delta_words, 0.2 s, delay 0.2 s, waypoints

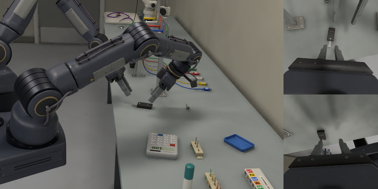R 84 592 1407, -54 84 8, -16 -1 -99, 55. L -16 599 1460, 56 83 -8, -13 0 -99, 26. Base. Camera 663, 3 39 92, 100 -7 0

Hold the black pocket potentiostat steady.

R left 8 down 17 away 28 tipaway 1 cw 2 L right 6 down 16 away 2 tipnear 1 cw 3 tipright 3 B500499500
